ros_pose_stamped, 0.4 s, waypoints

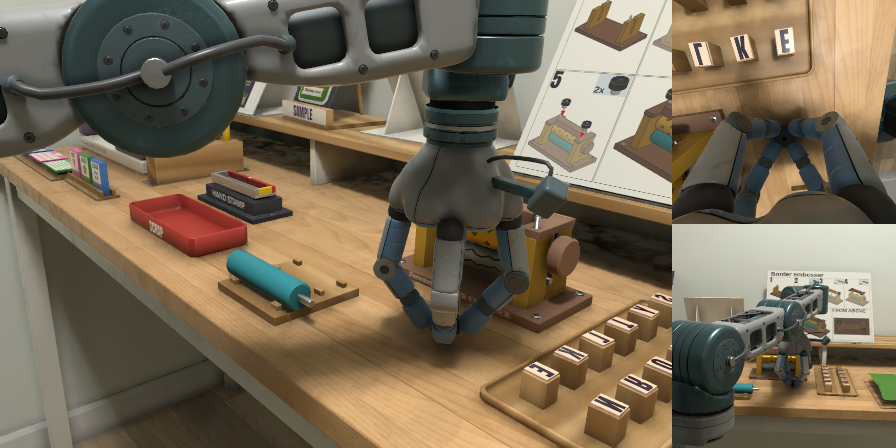R 499 -350 28, -1 0 -100, -54 84 0, 21, tips 0 -20 155, 21 0 156, 0 20 156, -19 0 155. Base. Camera 87 -639 280, 65 69 -32, 73 -69 1
pose: {position: {x: 0.4987, y: -0.3497, z: 0.0285}, orientation: {x: 0.282, y: -0.959, z: 0.000, w: 0.004}}
gripper: {position: 0.0205}
thumb: {thumb_x: 0.0000, thumb_y: -0.0197, thumb_z: 0.1555}
index: {index_x: 0.0210, index_y: 0.0000, index_z: 0.1563}
middle: {middle_x: 0.0000, middle_y: 0.0198, middle_z: 0.1560}
ring: {ring_x: -0.0186, ring_y: 0.0000, ring_z: 0.1552}
base: {forward: 0.0000, left: 0.0000, turn_left: 0.000}

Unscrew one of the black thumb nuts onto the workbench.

pose: {position: {x: 0.4985, y: -0.3498, z: 0.0248}, orientation: {x: 0.282, y: -0.960, z: 0.001, w: 0.003}}
gripper: {position: 0.0280}
thumb: {thumb_x: 0.0000, thumb_y: -0.0244, thumb_z: 0.1557}
index: {index_x: 0.0255, index_y: 0.0000, index_z: 0.1564}
middle: {middle_x: 0.0000, middle_y: 0.0245, middle_z: 0.1560}
ring: {ring_x: -0.0228, ring_y: 0.0000, ring_z: 0.1554}
